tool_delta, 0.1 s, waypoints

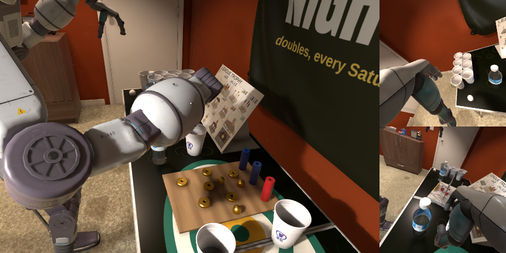R -28 455 753, -24 97 1, -9 -3 100, 29, tips 24 24 134, 24 93 136, 8 54 93. L -417 249 1364, 1 100 2, -69 3 -72, 119, tips 21 14 152, 30 -130 154, 6 -130 154. Base. Camera 624, 2 52 86, 100 -5 0

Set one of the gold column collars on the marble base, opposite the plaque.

R483409506498508512501t502500499i500500500m500500501 L500500500500500501500 B500500500
